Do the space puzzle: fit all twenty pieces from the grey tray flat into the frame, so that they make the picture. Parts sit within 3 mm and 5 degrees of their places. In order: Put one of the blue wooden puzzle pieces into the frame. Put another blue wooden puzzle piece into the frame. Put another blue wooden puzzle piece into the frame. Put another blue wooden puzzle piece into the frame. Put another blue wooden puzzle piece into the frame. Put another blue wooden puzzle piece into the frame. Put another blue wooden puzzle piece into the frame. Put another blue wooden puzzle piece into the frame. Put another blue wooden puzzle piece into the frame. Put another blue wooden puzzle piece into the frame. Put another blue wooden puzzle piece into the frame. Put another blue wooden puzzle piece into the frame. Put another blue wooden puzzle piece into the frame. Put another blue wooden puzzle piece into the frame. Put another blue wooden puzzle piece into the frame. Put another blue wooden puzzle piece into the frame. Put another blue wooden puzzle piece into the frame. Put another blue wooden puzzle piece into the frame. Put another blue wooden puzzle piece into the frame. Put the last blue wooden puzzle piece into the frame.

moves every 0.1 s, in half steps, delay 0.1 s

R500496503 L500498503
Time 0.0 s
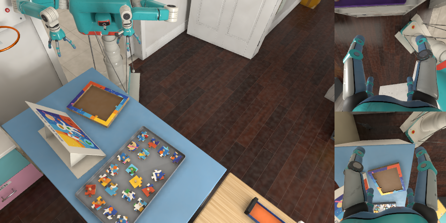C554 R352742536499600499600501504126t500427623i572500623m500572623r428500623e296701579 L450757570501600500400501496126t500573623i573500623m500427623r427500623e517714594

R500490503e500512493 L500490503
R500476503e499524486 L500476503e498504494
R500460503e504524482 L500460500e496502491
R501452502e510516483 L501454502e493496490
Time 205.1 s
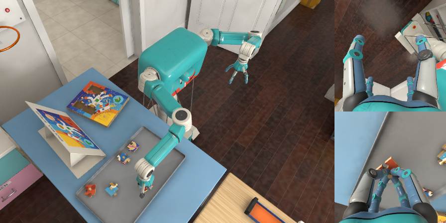C554 R488796349501600500438500579007t500490623i510500623m500510623r489500623e531735406 L624765510500600501435501424126t500573623i573500623m500427623r427500623e654737570

R427496587500546500500m500487493r512500493
R420498597500552500500
R419496600501552502500e491492494
R420496602501552502500
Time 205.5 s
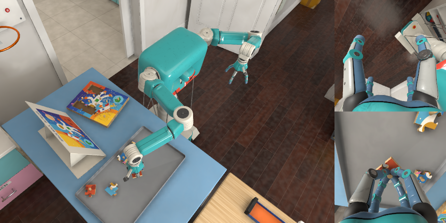C554 R473795366501600500467500594007t500490623i510500623m500510623r490500623e532733407 L624765511500600501435501424126t500573623i573500623m500427623r427500623e654737570

R421494606501554502500
R421496606501554502500
R426496605500554500500
R427496607500554500500
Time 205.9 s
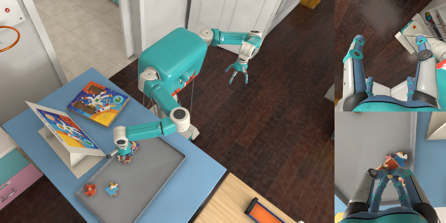C554 R457795389500600501507499600007t500490623i510500623m500510623r490500623e527732403 L624765511500600501435501424126t500573623i573500623m500427623r427500623e654737570

R427496611501554502500
R429496610501552502500
R432496611501552502500
R433496612501554502500
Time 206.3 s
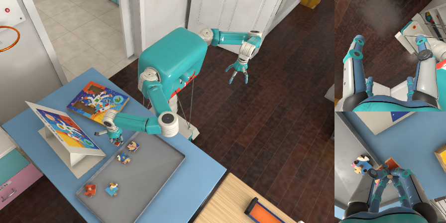C554 R442795413500600500545500589007t500490623i510500623m500510623r490500623e512732396 L624765510500600501435501424126t500573623i573500623m500427623r427500623e654737570

R434496614501554502500
R437496614500552500500
R439498618500554500500
R441498616501554502500
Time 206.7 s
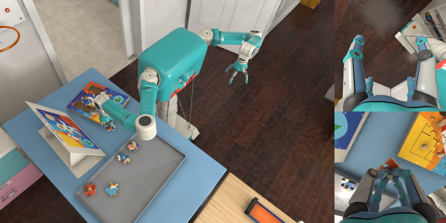C554 R429795437500600500576500565007t500490623i510500623m500510623r490500623e484731392 L624765510500600501435501424126t500573623i573500623m500427623r427500623e654737570

R444496617501554502500
R445496619500554500500
R445496619500554500500
R448496619501554502500
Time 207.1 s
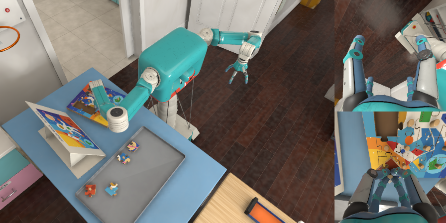C554 R417795462500600500596500529007t500490623i510500623m500510623r490500623e452726401 L624765510500600501435501424126t500573623i573500623m500427623r427500623e654737570

R452496618501552502500
R455498616501550502500
R456500610500548500500
R463502596500542500500
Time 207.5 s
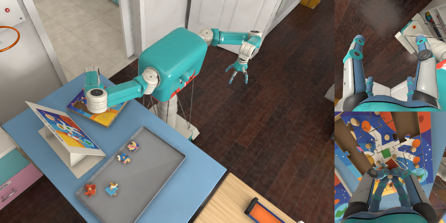C554 R407795488500600500600500491007t500490623i510500623m500510623r490500623e428719422 L624765511500600501435501424126t500573623i573500623m500427623r427500623e654737570

R471504580501536502500
R479506560501526502500
R484506543501518502500
R490506527500512500500
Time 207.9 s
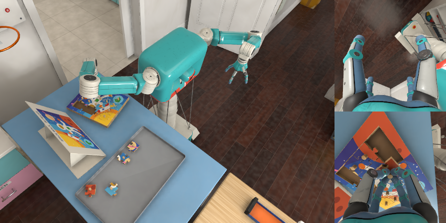C554 R401796506500600500593500464007t500490623i510500623m500510623r490500623e418717440 L624765511500600501435501424126t500573623i573500623m500427623r427500623e654737570

R495506514500506500500i488499493r512499494
R498508504
R498508501
R500506500
